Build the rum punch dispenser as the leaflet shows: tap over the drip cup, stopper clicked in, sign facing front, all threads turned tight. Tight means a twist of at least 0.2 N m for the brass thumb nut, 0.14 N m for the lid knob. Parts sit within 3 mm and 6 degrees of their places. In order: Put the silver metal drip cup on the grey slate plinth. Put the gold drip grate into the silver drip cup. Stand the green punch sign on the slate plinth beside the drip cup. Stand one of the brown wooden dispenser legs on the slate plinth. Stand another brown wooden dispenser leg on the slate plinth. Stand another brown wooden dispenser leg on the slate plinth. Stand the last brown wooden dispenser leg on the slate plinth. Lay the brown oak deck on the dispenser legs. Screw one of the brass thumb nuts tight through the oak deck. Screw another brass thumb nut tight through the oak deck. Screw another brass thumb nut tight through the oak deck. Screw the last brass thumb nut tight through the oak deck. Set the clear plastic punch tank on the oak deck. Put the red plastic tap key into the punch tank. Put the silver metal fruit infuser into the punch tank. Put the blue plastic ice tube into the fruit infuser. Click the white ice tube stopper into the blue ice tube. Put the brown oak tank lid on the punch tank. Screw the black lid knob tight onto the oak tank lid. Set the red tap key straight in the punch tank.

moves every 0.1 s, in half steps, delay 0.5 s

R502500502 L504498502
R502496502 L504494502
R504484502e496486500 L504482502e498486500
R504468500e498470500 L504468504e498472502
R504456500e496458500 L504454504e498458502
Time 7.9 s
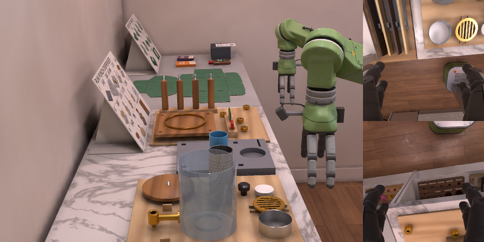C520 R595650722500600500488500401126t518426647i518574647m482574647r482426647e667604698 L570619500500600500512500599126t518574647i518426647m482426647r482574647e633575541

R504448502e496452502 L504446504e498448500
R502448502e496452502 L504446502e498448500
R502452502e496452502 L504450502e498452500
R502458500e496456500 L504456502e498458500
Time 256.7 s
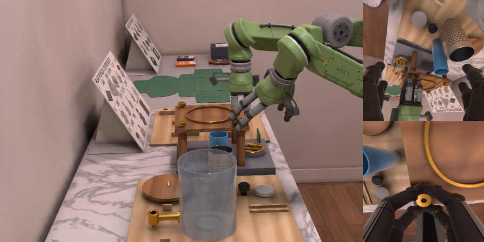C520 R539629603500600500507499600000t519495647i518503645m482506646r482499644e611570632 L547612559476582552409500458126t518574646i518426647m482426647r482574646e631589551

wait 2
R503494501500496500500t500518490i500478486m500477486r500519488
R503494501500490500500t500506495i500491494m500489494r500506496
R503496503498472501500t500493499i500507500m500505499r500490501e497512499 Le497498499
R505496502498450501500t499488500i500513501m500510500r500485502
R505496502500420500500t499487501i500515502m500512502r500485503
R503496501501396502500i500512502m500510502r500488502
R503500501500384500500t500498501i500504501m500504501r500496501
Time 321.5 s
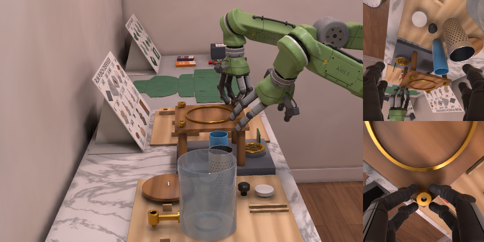C520 R539628647500600500410500543017t518483647i518517646m482517647r482483647e615578653 L547612559476582552409500458126t518574646i518426647m482426647r482574646e631589551

R503498501500382500500
R503500503500382500500
R503500501500382500500
R503498501501382502500
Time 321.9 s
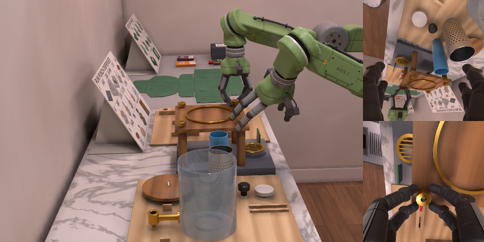C520 R539628647499600500405499468017t518483647i518517646m482517647r482483647e615582653 L547612559476582552409500458126t518574646i518426647m482426647r482574646e631589551

R503498501501382502500
R504498500500382500500
R504498500500382500500
R503498501501382502500e496502500
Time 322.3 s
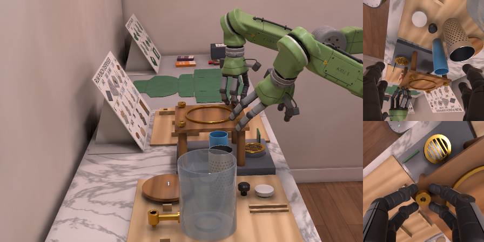C520 R539628647500600500464500407017t518483647i518517646m482517647r482483647e614585653 L547612559476582552409500458126t518574646i518426647m482426647r482574646e631589551

R503498501501382502500
R503498501501382502500e497498499
R503500501501382502500
R503498503500382500500
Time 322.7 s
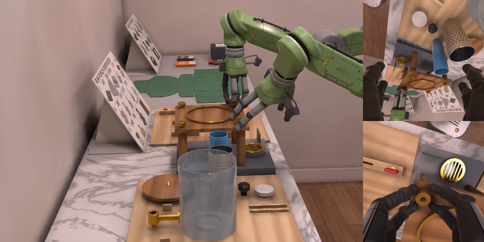C520 R539628646500600499549500413017t518483647i518517646m482517647r482483647e613588653 L547611559476582552409500458126t518574646i518426647m482426647r482574646e631589551

R505500502500386500500
R503498501501404502500
R503498501501428502500
R503498501500460500500
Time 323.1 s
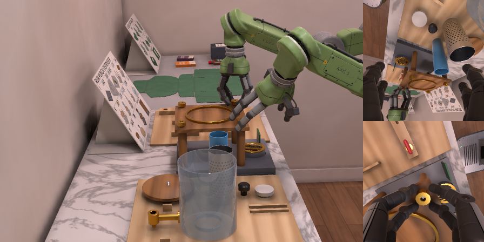C520 R539628646499600500600501493017t518483647i518517646m482517647r482483647e613589653 L547611559476582552409500458126t518574646i518426647m482426647r482574646e631588551

R504498500500486500500
hold
hold
hold
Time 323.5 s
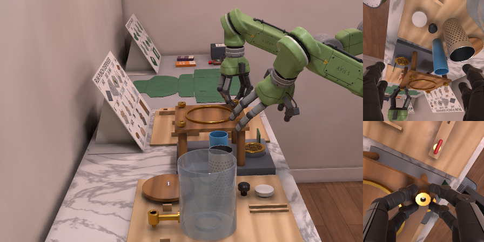C520 R539628647499600500584501555017t518483647i518517646m482517647r482483647e612591653 L547612559476582552409500458126t518574646i518426647m482426647r482574646e631588551

hold
hold
R503500501
hold
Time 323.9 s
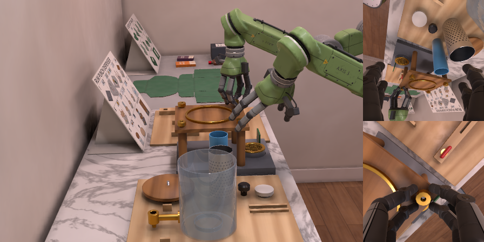C520 R539628647500600500577500564017t518483647i518517646m482517647r482483647e612591652 L547612559476582552409500458126t518574646i518426647m482426647r482574646e631588551

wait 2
Rt500505500i500495500m500495500r500505500
R503498501500502500500
Rt500505500i500495500m500495500r500506500
R503498501500502500500t500505500i500495500m500495500r500506500
R503498503500504500500t500505500i500495500m500495500r500506500
Rt500505500i500495500m500495500r500506500
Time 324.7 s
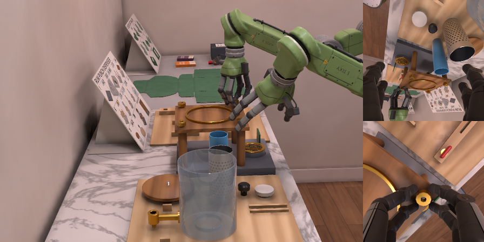C520 R539628646500600500577500564017t518483647i518517646m482517647r482483647e612591652 L547612559476582552409500458126t518574646i518426647m482426647r482574646e631588551

R504498500500508500500t500505500i500495500m500495500r500505500
R504498500500514500500t500506497i500493497m500492497r500508496
R504498500500530500500t500516491i500478488m500478488r500523487
R503498501500552500500t500524486i500467479m500467479r500533478
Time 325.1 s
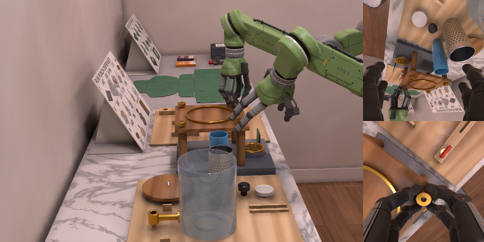C520 R539628646500600500578500563004t518490647i518511647m482511647r482490647e612591652 L547612559476582552409500458126t518574646i518426647m482426647r482574646e631588551

R503498501500580500500t500525485i500466477m500466477r500534477
R503498501498604501500t500520488i500473482m500471481r500528482
R503496501498614501500t500519489i500474484m500472482r500526483
R503496501500618500500t500522487i500471481m500468479r500529480
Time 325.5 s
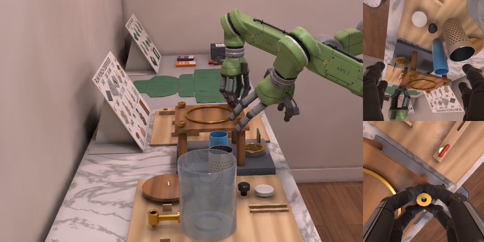C520 R539628647500600500583500556000t518494647i518507647m482507647r482495647e612591652 L547612559476582552409500458126t518574646i518426647m482426647r482574646e631588551

R503496501500618500500t499524485i500468478m500465476r500532477
R503498501500616500500t499526483i500467476m500464473r500533475
R503496501500616500500m500463473
R503496501500618500500
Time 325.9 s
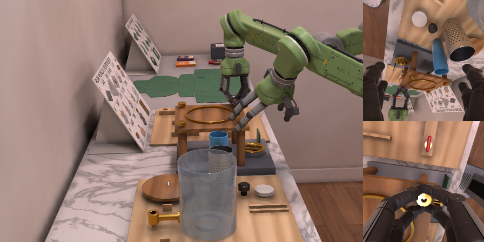C520 R539629647500600500600500496000t519497646i518503644m482505646r482499645e613588653 L547611559476582552409500458126t518574646i518426647m482426647r482574646e631588551

R503498501500618500500
R503496501498616501500
R503496501498616501500r500532476
R503496501500618500500
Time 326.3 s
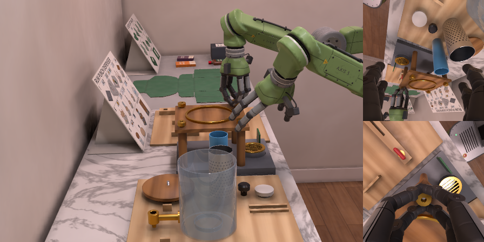C520 R539629647500600500552500415000t519496646i518502644m482506646r482499644e614583653 L547612559476582552409500458126t518574646i518426647m482426647r482574646e631588551

R503496501499618498500i500468477e497484499
R503496501498618501500
R503496501498618501500
R503496501500618500500e498484501
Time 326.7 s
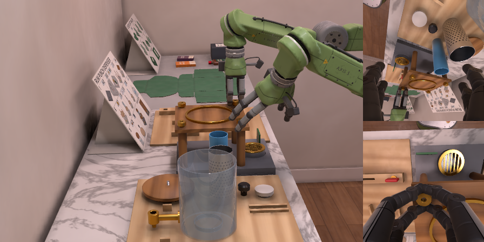C520 R539629647499600500479500402000t519495646i518502644m482506647r482499644e616579653 L547612559476582552409500458126t518574646i518426647m482426647r482574646e631588551

R503496501500616500500e496498500
R503498501500616500500e496500500
R503498501498618501500e496498501
R503496501498618501500e496500501
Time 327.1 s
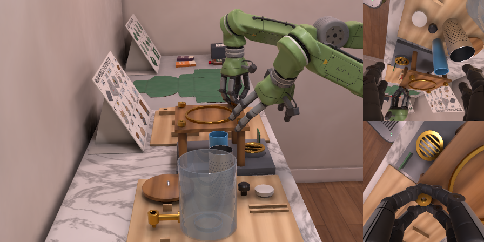C520 R539629647499600500407499463000t519495647i518502644m482507647r482500644e616575653 L547612559476582552409500458126t518574646i518426647m482426647r482574646e631588551

R503496501500618500500e496500500
R503498501500618500500e496500500
R503498501500618500500e498496501
R504496500498614501500r500531477e498498501
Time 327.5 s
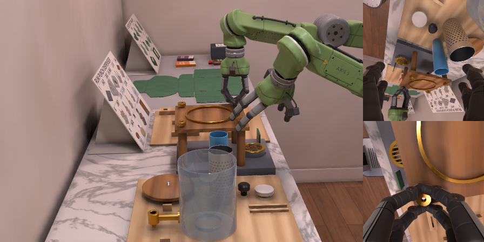C520 R539629647500600500407500537000t519494647i518501644m482507647r482500644e616574653 L547611559476582552409500458126t518574646i518426647m482426647r482574646e631588551

R503496501498596501500
R503498501500572500500
R503496501500540500500m500460471
R503496501500514500500t499524486i500475484m500466478r500525484
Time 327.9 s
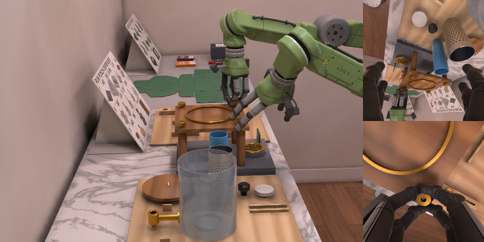C520 R539629647500600500469500595000t519493647i518501644m482507647r482501644e616574653 L547612559476582552409500458126t518574646i518426647m482426647r482574646e631588551

Rt499522488i500478487m500469481r500522487
hold
Rm500471482r500521487
Ri500478486m500470481r500522486
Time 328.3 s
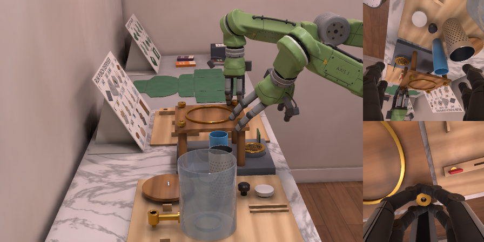C520 R539629647500600500531500595000t519493647i518501644m482508648r482501643e616573653 L547612559476582552409500458126t518574646i518426647m482426647r482574646e631588551

Rm500469481
Rt500521488i500480488m500472483r500520488
hold
Rt500523487i500477486m500469481r500522486
Rm500469481
